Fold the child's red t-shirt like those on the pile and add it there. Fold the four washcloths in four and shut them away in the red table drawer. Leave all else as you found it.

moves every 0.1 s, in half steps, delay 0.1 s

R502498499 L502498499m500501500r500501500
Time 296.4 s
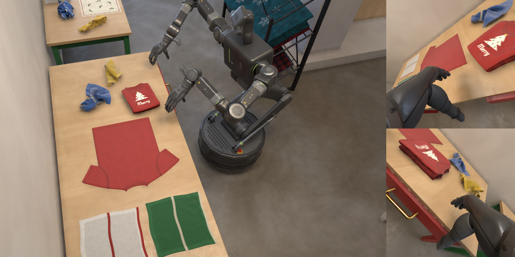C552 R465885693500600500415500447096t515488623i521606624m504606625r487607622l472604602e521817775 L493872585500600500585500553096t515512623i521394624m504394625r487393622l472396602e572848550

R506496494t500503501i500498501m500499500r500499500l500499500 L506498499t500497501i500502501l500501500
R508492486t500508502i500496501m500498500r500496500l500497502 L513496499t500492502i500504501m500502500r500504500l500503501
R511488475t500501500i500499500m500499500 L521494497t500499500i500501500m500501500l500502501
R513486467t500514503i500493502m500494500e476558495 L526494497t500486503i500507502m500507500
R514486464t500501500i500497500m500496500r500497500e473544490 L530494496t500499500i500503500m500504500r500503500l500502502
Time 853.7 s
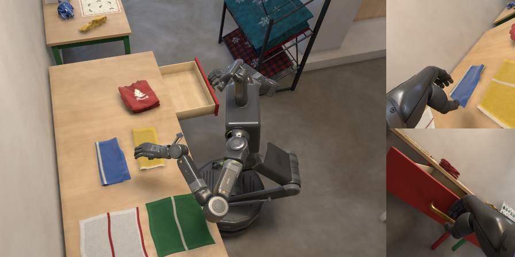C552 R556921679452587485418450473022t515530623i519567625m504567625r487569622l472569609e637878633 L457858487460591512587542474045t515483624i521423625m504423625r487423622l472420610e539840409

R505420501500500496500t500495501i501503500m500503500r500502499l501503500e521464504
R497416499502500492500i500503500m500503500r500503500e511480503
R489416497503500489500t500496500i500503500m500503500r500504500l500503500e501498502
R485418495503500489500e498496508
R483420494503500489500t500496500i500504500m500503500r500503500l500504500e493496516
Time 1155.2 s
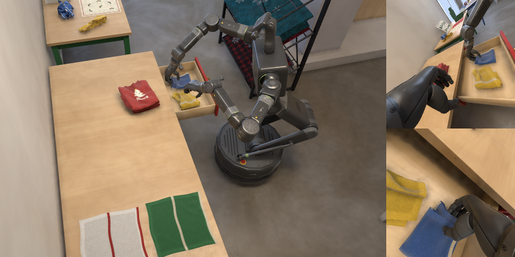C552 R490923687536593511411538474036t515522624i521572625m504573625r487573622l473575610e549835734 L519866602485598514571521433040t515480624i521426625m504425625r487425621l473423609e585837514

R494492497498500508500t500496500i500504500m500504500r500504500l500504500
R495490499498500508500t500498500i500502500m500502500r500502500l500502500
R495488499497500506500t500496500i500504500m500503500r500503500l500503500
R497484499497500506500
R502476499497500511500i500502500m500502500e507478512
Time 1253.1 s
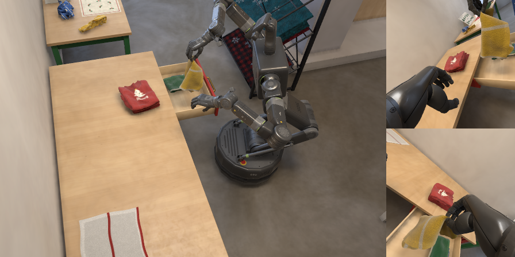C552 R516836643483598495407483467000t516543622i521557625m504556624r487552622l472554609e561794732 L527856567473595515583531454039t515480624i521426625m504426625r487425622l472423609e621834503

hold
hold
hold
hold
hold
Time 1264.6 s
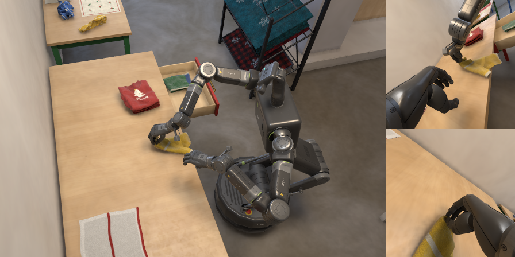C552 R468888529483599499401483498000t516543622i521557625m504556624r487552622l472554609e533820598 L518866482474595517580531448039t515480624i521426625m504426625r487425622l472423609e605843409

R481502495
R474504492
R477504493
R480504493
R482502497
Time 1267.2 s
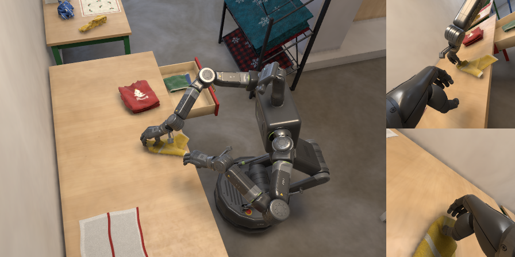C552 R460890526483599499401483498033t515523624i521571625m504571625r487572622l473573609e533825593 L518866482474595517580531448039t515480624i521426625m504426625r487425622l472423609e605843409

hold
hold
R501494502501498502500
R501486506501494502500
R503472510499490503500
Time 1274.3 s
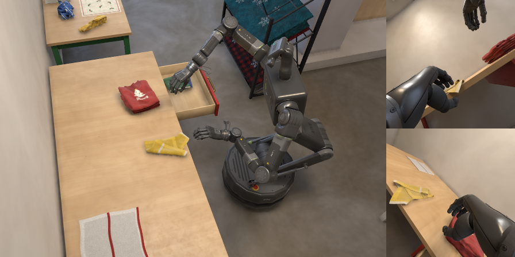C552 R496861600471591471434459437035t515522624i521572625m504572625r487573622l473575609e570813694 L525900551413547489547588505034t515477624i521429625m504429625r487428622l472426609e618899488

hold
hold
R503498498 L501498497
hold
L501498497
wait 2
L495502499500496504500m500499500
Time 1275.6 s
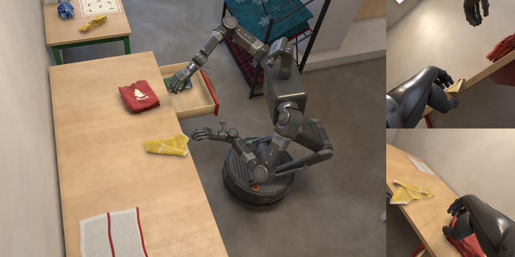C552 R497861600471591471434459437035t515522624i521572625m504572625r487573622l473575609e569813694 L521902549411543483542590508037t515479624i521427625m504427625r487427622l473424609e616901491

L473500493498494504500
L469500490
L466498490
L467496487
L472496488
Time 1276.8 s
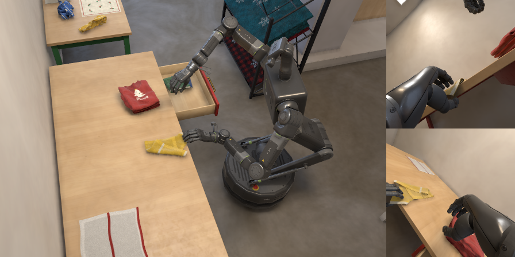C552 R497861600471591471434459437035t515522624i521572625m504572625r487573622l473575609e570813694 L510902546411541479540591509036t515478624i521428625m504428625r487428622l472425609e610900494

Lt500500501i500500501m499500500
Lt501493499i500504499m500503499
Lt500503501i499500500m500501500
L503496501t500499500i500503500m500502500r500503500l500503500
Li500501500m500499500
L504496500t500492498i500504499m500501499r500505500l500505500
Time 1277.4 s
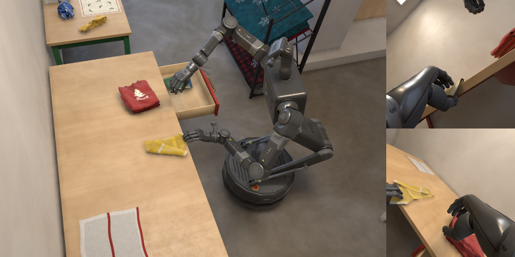C552 R497861600471591471434459437035t515522624i521572625m504572625r487573622l473575609e570813694 L510902546411541479540591509029t515474624i521431625m504430625r487430622l472428609e610900494

L504496500t500497500i500503500m500504500
L504494500t500498501i500503501m500503501r500505500l500505500
L504494500t500500501i500503501m500503501
L505494501t500497500i500505500m500504500r500505500l501505500
Lt500496500i500505500m500505500
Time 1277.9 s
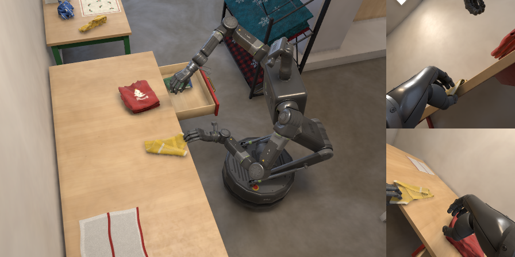C552 R497861600471591471434459437035t515522624i521572625m504572625r487573622l473575609e569813694 L510901546411541479540591509019t515470624i521437626m504434625r487437622l472435609e610900494

L505496501i500506500m500505500r500505500l500505500
L504496500t500497500m500505500
L504494500t500496500m500505500
Lt500492498i500505498m500502499r500505500l500505500
Lt501485495i500510497m500503499r500506500l500505500
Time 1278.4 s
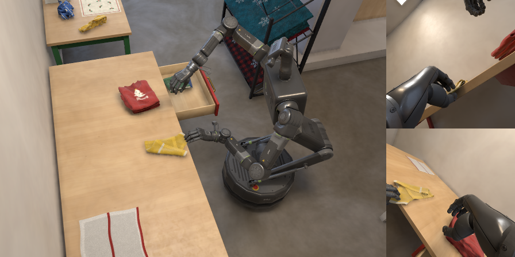C552 R497861600471591471434459437035t515522624i521572625m504572625r487573622l473575609e569813694 L511900547411541479540591509006t516463624i521443625m504442625r487443622l472441610e611900494

Lt502482493i499512496m500504498l501505500
Lt502484493
Li499511496m500504498
Lr500501500
Ll500501500
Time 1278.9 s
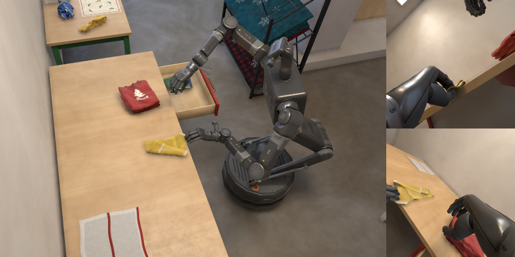C552 R497861600471591471434459437035t515522624i521572625m504572625r487573622l473575609e569813694 L511900547411540479540591509000t515457622i521445625m504443624r487448622l473446610e610900494

Lm501504499
Lr500501500
Lt502486495i499512496
hold
Lt502485494m500505498r500501500l500501500
Li500513495r500502500
hold
L502498499
R504498500495502499500 L502488499502500499500t502485494
R508496502490506499500r500499500l500499500 L502474499
R512496505482512497500 L500456500501502497500
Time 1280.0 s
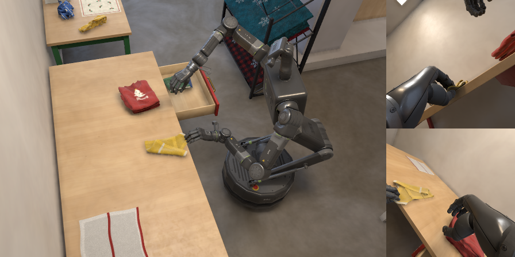C552 R497861600471591471434459437035t515522624i521572625m504572625r487573622l473575609e570813694 L511900546411541479540591509000t515457622i522445626m504444625r487449622l473448610e610900494

R515494505477514497500 L500442500501502495500m500505498l500501500
R514494508473516497500t500505500i500497500m500499500 L499434498501502495500i498513495e480482486
R514492508473516497500t500501500i500499500r500499500l500499500 L499434498501502495500e479480487
R515494505472516496500t500504500i500497500m500498500 L498434497e477480488
R515492505472516496500t500499500i499500500m500499500 L499432498501502497500
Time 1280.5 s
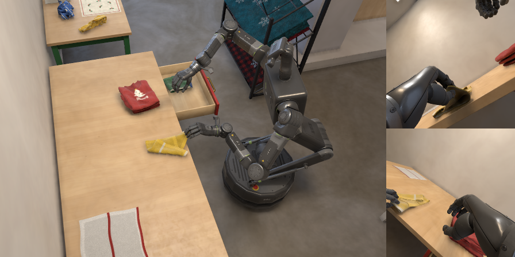C552 R499860601469585458426450454031t515524624i521570625m504571625r487572622l473574609e572824701 L511887546413545481544590509000t515457623i522445626m504444625r487450622l473449610e607897492

R515492505475516496500i500501500 L499432498501502497500t503484493m501505498
R513490506475516496500i500501500 L497430499502502496500
R514490504475514496500 L497430499501500497500
R514490504475514496500 L496430500501498497500e462476506
R514488504476514498500 L494428501501496497500e457474509
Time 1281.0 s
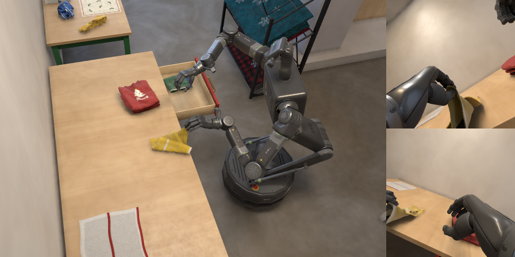C552 R502858602465575444420445476032t515524624i521570625m504570625r487571622l473573609e575836705 L510871546414547482546588509000t515457623i522445626m504444625r487450622l473449610e601893491

R515488503477514497500 L492428502501496497500e456474512
R515488503477514497500 L492428502501498497500e456474516
R514486501477514497500t500501500i500499500r500499500l499499500 L492426502501498497500e457472518
R514486501477514497500 L492426502501498497500e455470522
R515484498476514495500e502520499 L491426505501496497500e455466522
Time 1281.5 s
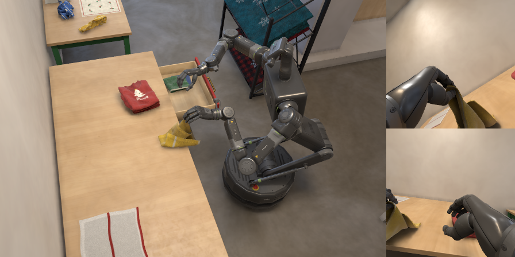C552 R505854603459563434417445500031t515524624i521570625m504570625r487570622l473573609e578846706 L507852547416550480549587511000t515457623i522445626m504444625r487450622l473449610e589885495

R515484498475516496500e501520497 L491426505e453464523
R515482498476514498500 L491426505501496497500e454460524
R515486498477514497500 L492428507e457460525
R512484497477514497500 L492424507502498499500e458456527
R514486496477514497500 L492428507502496499500e459456529
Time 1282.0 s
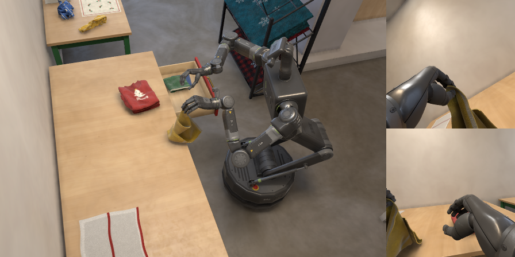C552 R508851603453551428416449519030t515525624i521569625m504570625r487570622l472572609e578850706 L505836548417552478550585513000t515457623i522445626m504444625r487450622l473449610e580877500

R514486496477514497500 L494428506
R514486496479512496500m500499500 L495430507499494498500
R511484496480512498500 L494428510500492500500
R512484493480512498500 L494428510500488500500
R512484493480512498500 L494428510500488500500e467442538
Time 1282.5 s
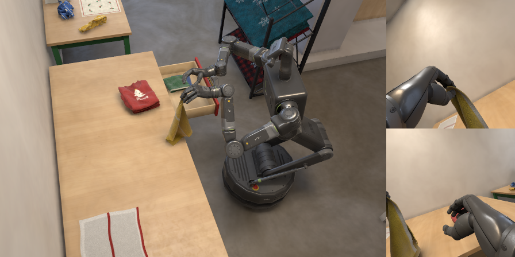C552 R511847602445538426418457539030t515524624i521569625m504569625r487570622l472572609e576856702 L503818551419553474551585516000t515457623i522445626m504444625r487450622l473449610e568863510

R514484492482512497500 L494428510500490500500e469438534
R514484492482512497500r500499500l500499500 L494428513501490502500e475438536
R514484492482512497500i500499500 L495428515501490502500
R512482493481512499500 L495428515498490501500
R513484490480512498500 L494430513498490501500
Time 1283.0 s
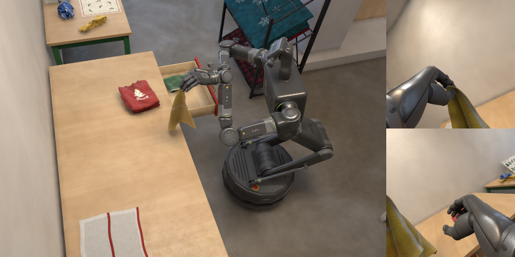C552 R513843601439528426422466552030t515524624i521569625m504569625r487569622l472572609e573859697 L501802553422553468549585520000t515457623i522445626m504444625r487450622l473449610e563851517

R514484487480510498500 L492430514500488500500
R514484487482510497500 L493428516501488502500
R512482488482512497500 L494428517501490502500
R512482488480512498500e477512460 L494430517501490502500e498432536
R513482486480512498500 L494432517500490500500e501430534
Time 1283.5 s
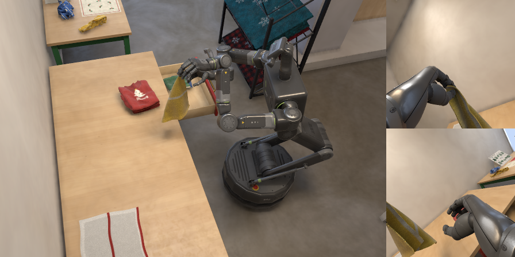C552 R515839599432517429427479565029t515524624i521568625m504569625r487569622l472572609e568865687 L498784558425553460547585525000t515457623i522445626m504444625r487450622l473449610e560833530

R512486488486510499500 L496442514500492500500e504436523
R508488490490508499500 L499456510500494500500e507446512
R506492494 L500476504e505468501
hold
hold
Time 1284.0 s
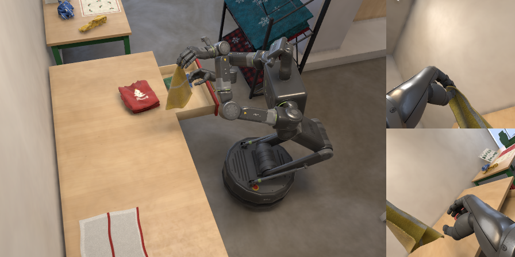C552 R517836597427511432431486572029t515524624i521568625m504569625r487569622l472572609e565866682 L497773561428553456546585528000t515457623i522446626m504444625r487450622l473449610e561821533

hold
L502498496
hold
hold
L504498495
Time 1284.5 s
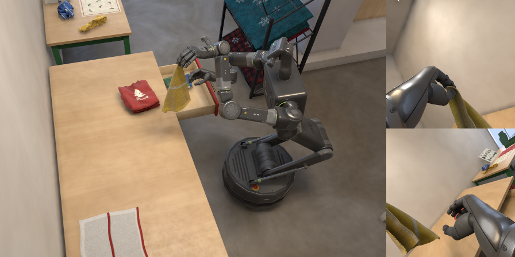C552 R517836597427511432431486571029t515524624i521568625m504569625r487569622l472572609e565866682 L497773561428553456546585527000t515457623i522446626m504444625r487450622l473449610e561821533

R502496496
hold
hold
R502498499
hold
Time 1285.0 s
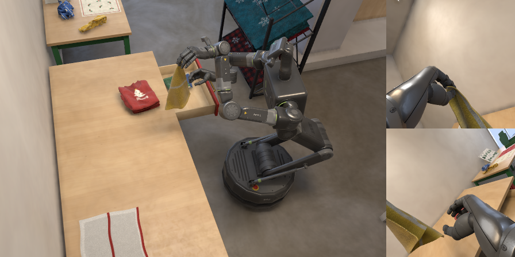C552 R517836596427511432431486571029t515524624i521568625m504569625r487569622l472572609e565866681 L497773560428553456546585527000t515457623i522446626m504444625r487450622l473449610e561822532

hold
hold
hold
hold
hold
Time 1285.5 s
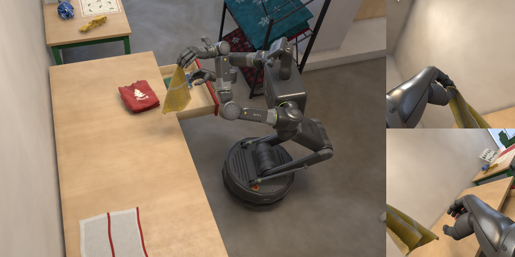C552 R517836597427511432431486571029t515524624i521568625m504569625r487569622l472572609e565866682 L497773560428553456546585527000t515457623i522445626m504444625r487450622l473449610e561822532

hold
hold
hold
hold
hold
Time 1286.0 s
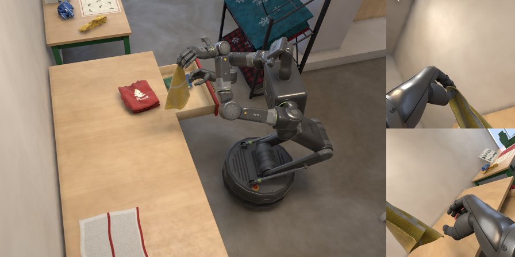C552 R517836597427511432431486571029t515524624i521568625m504569625r487569622l472572609e565866682 L497773560428553456546585527000t515457623i522446626m504444625r487450622l473449610e561822532

hold
hold
hold
hold
hold
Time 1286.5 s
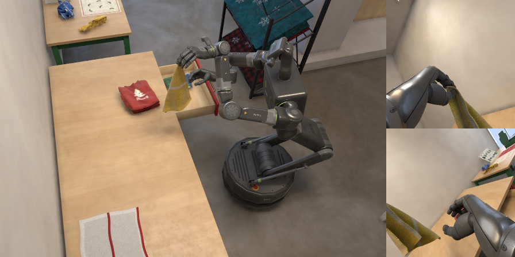C552 R517836597427511432431486571029t515524624i521568625m504569625r487569622l472572609e565866682 L497773560428553456546585527000t515457623i522446626m504444625r487450622l473449610e561822532

hold
hold
hold
hold
hold
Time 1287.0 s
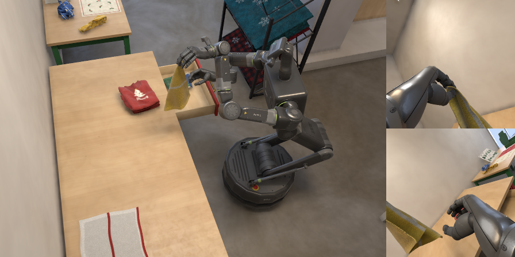C552 R517836597427511432431486571029t515524624i521568625m504569625r487569622l472572609e565866682 L497773560428553456546585527000t515457623i522446626m504444625r487450622l473449610e561822532

hold
hold
hold
hold
hold
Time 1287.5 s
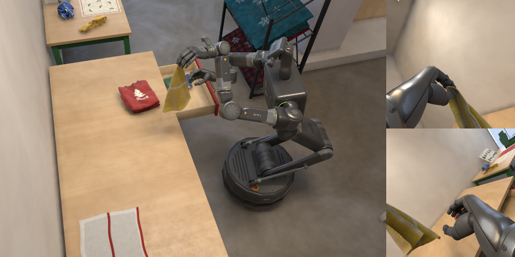C552 R517836597427511432431486571029t515524624i521568625m504569625r487569622l472572609e565866682 L497773560428553456546585527000t515457623i522446626m504444625r487450622l473449610e561822532

hold
hold
hold
hold
hold
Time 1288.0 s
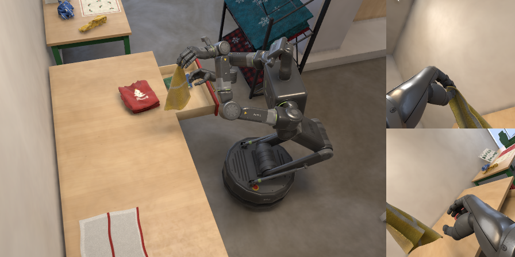C552 R517836597427511432431486571029t515524624i521568625m504569625r487569622l472572609e565866682 L497773560428553456546585527000t515457623i522446626m504444625r487450622l473449610e561822532

hold
hold
hold
hold
hold
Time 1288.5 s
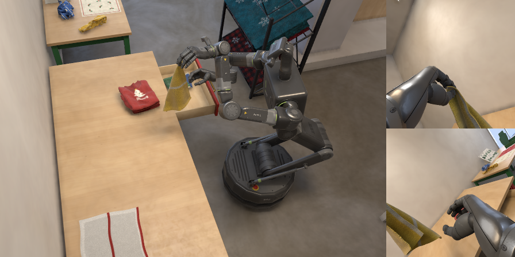C552 R517836597427511432431486571029t515524624i521568625m504569625r487569622l472572609e565866682 L497773560428553456546585527000t515457623i522446626m504444625r487450622l473449610e561822532

hold
hold
hold
hold
hold
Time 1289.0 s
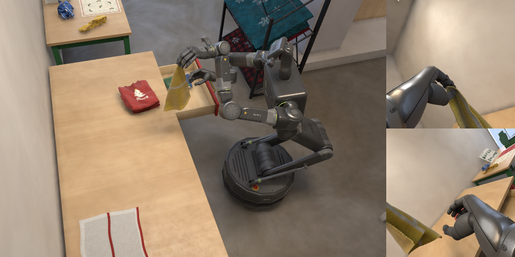C552 R517836597427511432431486571029t515524624i521568625m504569625r487569622l472572609e565866682 L497773560428553456546585527000t515457623i522446626m504444625r487450622l473449610e561822532

hold
hold
hold
hold
hold
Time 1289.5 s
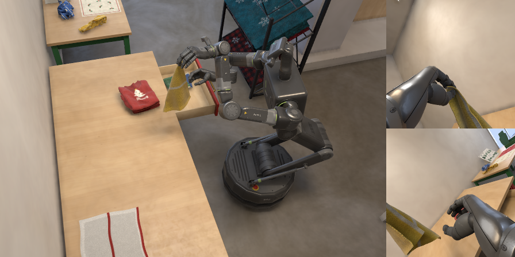C552 R517836597427511432431486571029t515524624i521568625m504569625r487569622l472572609e565866682 L497773560428553456546585527000t515457623i522446626m504444625r487450622l473449610e561822532

hold
hold
hold
hold
hold
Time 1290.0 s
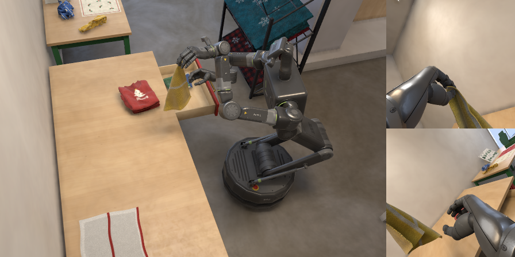C552 R517836597427511432431486571029t515524624i521568625m504569625r487569622l472572609e565866682 L497773560428553456546585527000t515457623i522446626m504444625r487450622l473449610e561822532

hold
hold
hold
hold
hold
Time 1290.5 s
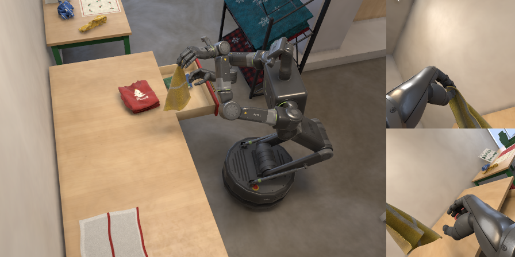C552 R517836597427511432431486571029t515524624i521568625m504569625r487569622l472572609e565866682 L497773560428553456546585527000t515457623i522446626m504444625r487450622l473449610e561822532

R502496499498498501500l500499500 L505498497500504500500
R502496499498496501500t500501500m500499500 L505498497500510500500
R502496499500494500500 L504498495500516500500
R502496496500492500500 L503496494500518500500
R501494497500490500500 L503498494500522500500
